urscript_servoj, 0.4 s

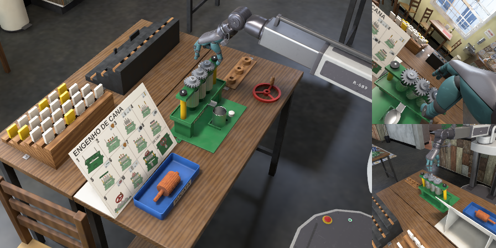R joints 4 98 179 3 -61 -6, 811 -24 322, 0 -1 -100, 100 2 0, 75, tips 15 2 122, 24 92 122, 6 92 123, -9 31 77, -18 32 69. Torso joints 707. Base. Camera 215 1208 1324, 35 -62 -70, -87 -49 0
servoj([0.0634, 1.7143, 0.179, 0.0534, -1.0679, -0.0998])
rq_move(49)
set_thumb([0.015, 0.002, 0.122])
set_index([0.024, 0.092, 0.122])
set_middle([0.006, 0.092, 0.123])
set_ring([-0.009, 0.031, 0.077])
set_little([-0.018, 0.032, 0.069])
set_torso([0.707])
set_base([0.000, 0.000, 0.0000])

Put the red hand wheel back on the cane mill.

servoj([0.1492, 1.7156, 0.159, 0.1283, -1.0847, -0.2332])
rq_move(1)
set_thumb([0.015, -0.007, 0.122])
set_index([0.024, 0.101, 0.120])
set_middle([0.006, 0.102, 0.123])
set_ring([-0.009, 0.032, 0.078])
set_little([-0.018, 0.032, 0.070])
set_base([0.000, 0.000, -0.0004])
